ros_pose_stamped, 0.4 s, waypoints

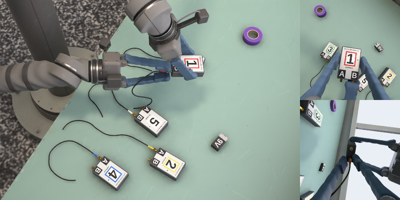R 604 53 167, 65 75 -9, -16 25 96, 16. L 632 111 174, 28 32 -91, 75 -66 0, 53. Camera 952 -343 1081, -31 31 -90, 69 72 1
right_pose: {position: {x: 0.6042, y: 0.0534, z: 0.1674}, orientation: {x: 0.155, y: 0.721, z: 0.593, w: 0.324}}
right_gripper: {position: 0.0157}
left_pose: {position: {x: 0.6323, y: 0.1109, z: 0.1736}, orientation: {x: -0.889, y: -0.403, z: -0.198, w: 0.089}}
left_gripper: {position: 0.0534}

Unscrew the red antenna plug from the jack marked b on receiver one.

right_pose: {position: {x: 0.6041, y: 0.0538, z: 0.1678}, orientation: {x: 0.496, y: 0.545, z: 0.676, w: -0.020}}
left_pose: {position: {x: 0.6322, y: 0.1107, z: 0.1739}, orientation: {x: -0.889, y: -0.403, z: -0.198, w: 0.089}}
left_gripper: {position: 0.0438}
